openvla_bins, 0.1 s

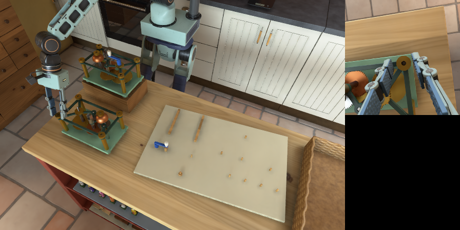R -464 -13 959, -13 84 52, -95 -26 19, 38. Base. Camera 1703, 1 -63 -77

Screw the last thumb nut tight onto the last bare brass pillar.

127 128 128 129 104 99 71 128 128 128
